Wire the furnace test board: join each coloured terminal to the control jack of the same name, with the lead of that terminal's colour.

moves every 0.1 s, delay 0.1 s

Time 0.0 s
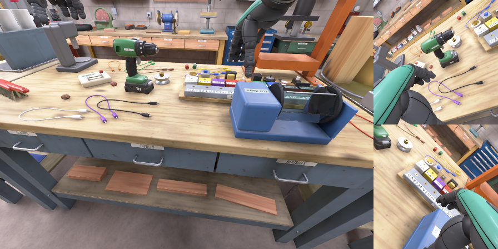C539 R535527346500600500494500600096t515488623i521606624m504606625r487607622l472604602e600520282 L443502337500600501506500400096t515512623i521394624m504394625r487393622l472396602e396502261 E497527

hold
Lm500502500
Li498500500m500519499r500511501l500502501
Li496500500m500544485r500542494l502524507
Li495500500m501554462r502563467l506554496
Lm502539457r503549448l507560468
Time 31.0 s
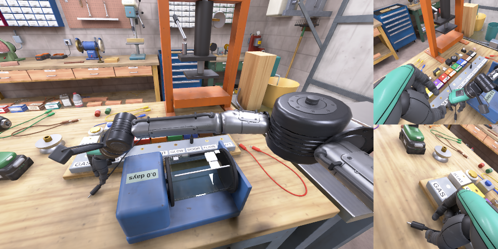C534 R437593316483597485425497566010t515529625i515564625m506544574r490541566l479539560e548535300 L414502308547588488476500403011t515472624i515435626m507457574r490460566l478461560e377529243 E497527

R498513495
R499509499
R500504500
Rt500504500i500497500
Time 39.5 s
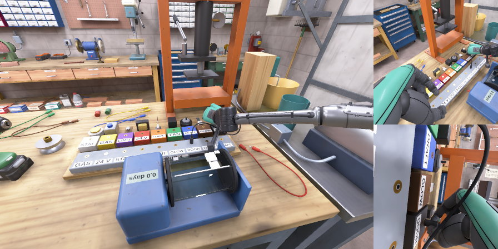C534 R536586387551560561425496567000t515537624i516559625m507545563r490543556l478542551e591526291 L414502308547588488476500403011t515472624i515435626m507457574r490460566l478461560e376529242 E497527

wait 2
Rt502519492i503481492m500500502r499499502l500499501
Rt501505498i501494498m500499504r500499504l500499503
Rt500494500i500504500m500499509r500496507l501497506
Rt499493500i499506500m500499506r500498507l501498507
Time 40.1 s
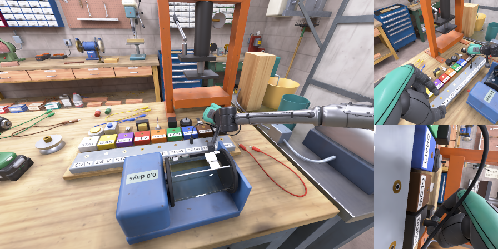C534 R536586387551560561425496567002t516535624i516559625m507544566r490542559l478540553e591526291 L414502308547588488476500403011t515472624i515435626m507457574r490460566l478461560e376529242 E497527

Rt499494500i499506500r500499505
Ri499503500m499500502r500501503
Rt500499500r500500502
Rt500501500i500499500m500500502r500500501
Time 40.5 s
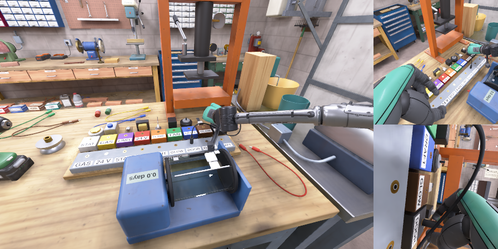C534 R536585387551560561425496567011t515529624i515565625m506543572r490540566l479539559e591526291 L414502308547588488476500403011t515472624i515435626m507457574r490460566l478461560e376529242 E497527

Rm500500502
R500500500499500501500m500500502
R501498500496500504500
R502496501492499507500
R502495502490499510500
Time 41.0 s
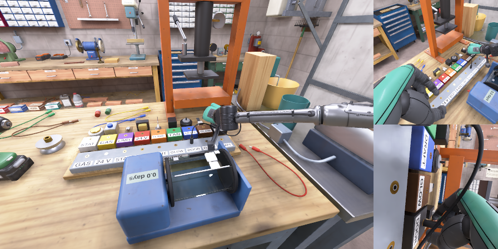C534 R536585387549565559425496567009t515530624i515564625m506543574r490540566l479539559e592525291 L414502308547588488476500403011t515472624i515435626m507457574r490460566l478461560e376529242 E497527

R502495502488499512500
R502494502487499513500
R502493503487499513500e500491498
R502493503488499513500
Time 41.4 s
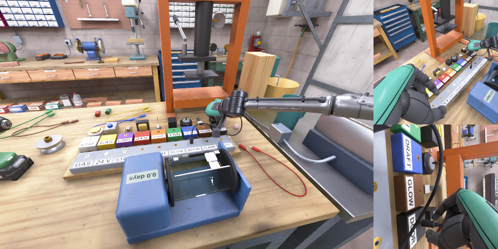C534 R536584387535582546425495566009t515530624i515564625m506543574r490540566l479539559e593522290 L414502308547588488476500403011t515472624i515435626m507457574r490460566l478461560e376529242 E497527

R502493503488499513500
R502495502487499512500
R502495502487499512500
R502496502489499511500
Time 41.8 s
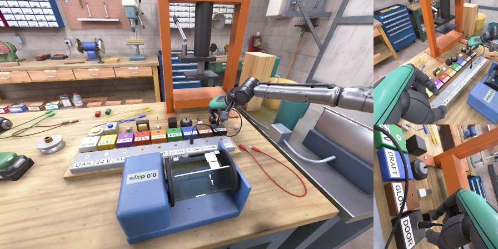C534 R536582388518594530425493566009t515530624i515564625m506543574r490540566l479539559e593524290 L414502308547588489476500403011t515472624i515435626m507457574r490460566l478461560e376529242 E497527

R502497502491499510500
R501498500495499506500
hold
hold
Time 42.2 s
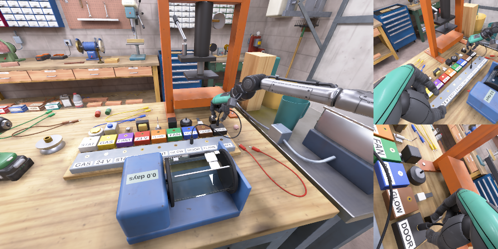C534 R536581388507598520425492566009t515530624i515564625m506543574r490540566l479539559e593528291 L414502308547588488476500403011t515472624i515435626m507457574r490460566l478461560e376529242 E497527

hold
R500500500
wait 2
R500501500
Rt500504500i500495500
hold
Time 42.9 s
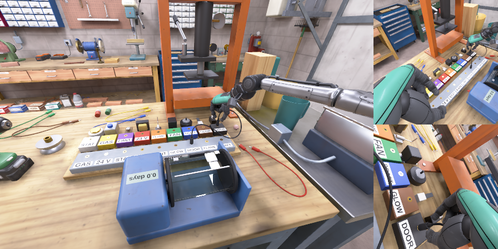C534 R536581388507598520425492566009t515530624i515564625m506543574r490540566l479539559e593528291 L414502308547588488476500403011t515472624i515435626m507457574r490460566l478461560e376529242 E497527

Rt500504500i501495500
Rt500504500i501495500
Ri501495500
Rt500503500i500495500
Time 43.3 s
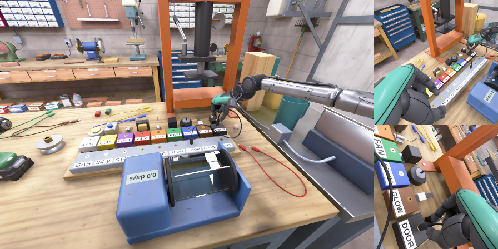C534 R536581388507598520425492566000t515535624i516557626m506543574r490540566l479539559e593528291 L414502308547588488476500403011t515472624i515435626m507457574r490460566l478461560e376529242 E497527

Rt500499500i500495500
Rt501500500
Rt500506499i501494498m500500499r500500499
Rt500508498i501493497m500500497r500500497l500501498
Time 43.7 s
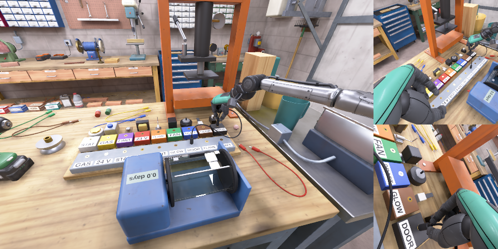C534 R536581388507598520425492566000t515535624i516553626m506543574r490540566l479539559e593528291 L414502308547588488476500403011t515472624i515435626m507457574r490460566l478461560e376529242 E497527

Rt500507499i501495498l501500497
R500500499m500500497r500500497l501500497
R500501499i501494498m500500497r500500497l500501498
R500503499t501506498i501493498m500500497
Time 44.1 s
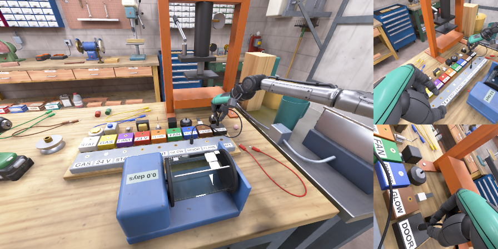C534 R536581388507598520425492566000t515537625i516554626m506544571r490540562l479539556e593528291 L414502308547588488476500403011t515472624i515435626m507457574r490460566l478461560e376529242 E497527

R500506499t501507498m500500497r500501498l500501499
R501508500i501492498l500501498
R501509500t501508498i501490497m500501498r500501498
R501511500t502509497i502489496m500500497r500501498l500501498
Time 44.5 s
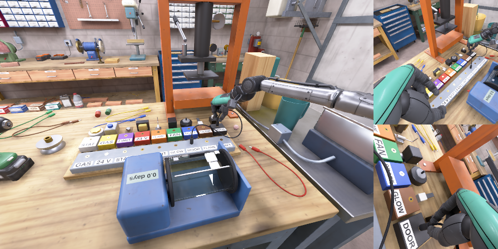C534 R536582388507598521425491566000t514537624i516554626m506544567r490541560l478541554e593528291 L414502308547588489476500403011t515472624i515435626m507457574r490460566l478461560e376529243 E497527

R501513500t502511497i502488496m500500497r500501498l500501498
R502514500t502512496i502487495m500500497r499501498
R502515500m500501498r499501498
Rt503511497l500500499
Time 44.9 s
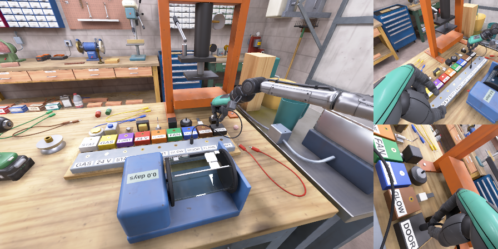C534 R536583389506597522425490566000t513538624i516554626m506544564r490542557l478542552e593529292 L414502308547588489476500403011t515472624i515435626m507457574r490460566l478461560e376529243 E497527

R502513500r500501499
R501509500
R501505500498500499500
R501501500
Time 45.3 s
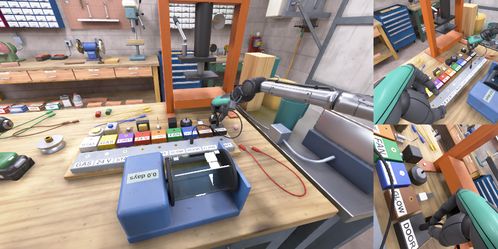C534 R536582388507597521425491566000t513538624i516554626m506545564r490543556l478542551e593529291 L414502308547588489476500403011t515472624i515435626m507457574r490460566l478461560e376529243 E497527

R500500500
hold
hold
Rt502510497i502489496 L507507505
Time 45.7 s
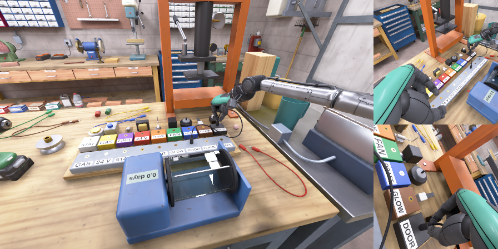C534 R536582388507598520425492566000t514537625i516554626m506545564r490543556l478542551e593528291 L414502308547588488476500403011t515472624i515435626m507457574r490460566l478461560e376529242 E497527

Rt502502499i501498499m500498503r500498503l500500502 L514515511
Rt501494500i499509500m500497506r500498507l501497505 L522523518
R500499499t501492500i498513500m500499506r500498508l501496506 L527529522
R497491496t501492500i498511499m500500505l501498505e501491498 L530533524
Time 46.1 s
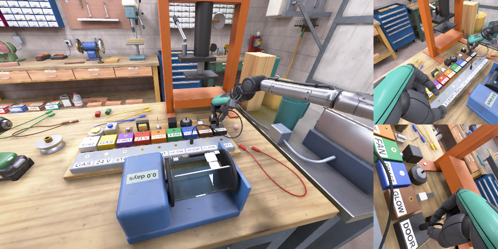C534 R536582388507598520425492566004t515533624i516561626m506543569r490541563l478539556e593528291 L422512315546588488476500403011t515472624i515435626m507457574r490460566l478461560e376532243 E497527

R495482493i499504499m500500504r500499503l500500503 L531533524
R493476490t500499500m500500503 L530531523
R494473486498502501500i500499500m500500503r500500501 L527529522
R500470479494504504500m500501502l501500501 L522523517
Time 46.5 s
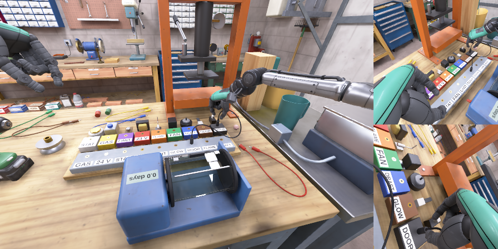C534 R534573383507598519426492567010t515529624i515565625m506543573r490540566l478539559e595523289 L435525325546588488476500403011t515472624i515435626m507457574r490460566l478461560e378536247 E497527

R508469471491507507500 L515516512
R513468467489509509500e522486479 L508508506500499500500
R514468465489509510500 L503502501
R513468465489509511500
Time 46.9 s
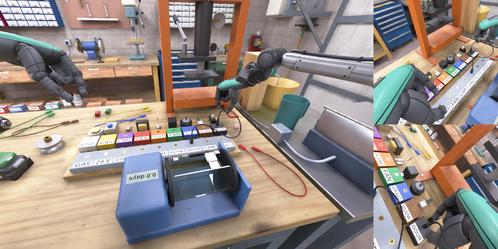C534 R538559369496600505435494576010t515529624i515565625m506544574r490540566l479539560e604517280 L439529328546588488476500403011t515472624i515435626m507457574r490460566l478461560e378537249 E497527

R514468465489509511500
R514469465489509511500
R514469466489510512500
R514469466490510512500e519501475
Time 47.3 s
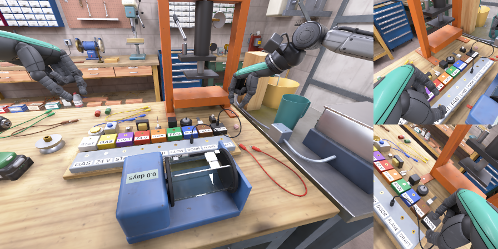C534 R543546354479598492448496585010t515529624i515565625m506544574r490540566l479539560e613517270 L439529328546588489476500403011t515472624i515435626m507457574r490460566l478461560e378537249 E497527

R514469466491509512500e518500473
R514470466491509512500
R513474468492508512500
R510479476494507509500
